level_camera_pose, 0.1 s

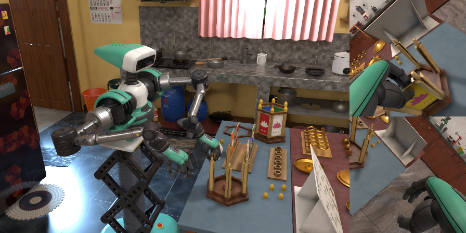R 4 700 1028, 0 100 0, 100 0 -5, 34, tips 15 22 124, 24 71 125, 6 71 125, -10 40 66, -21 39 60. L 171 833 1346, 5 100 -4, -97 6 25, 0, tips 16 -43 123, 21 -58 125, 5 -56 123, -10 -40 66, -22 -39 59. Base. Camera 1031, -1 40 92, 100 2 0
R501675507500600500600500495034t500500500i500500500m500500500r500500500l500500500 L543708587505600496403506525000t500500500i500500500m500500500r500500500l500500500 B500500500

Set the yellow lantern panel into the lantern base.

R501675507500600500600500495035l501500499 L543710587505600496403506525000t500490496i500505499m499503498r500499500l500501500
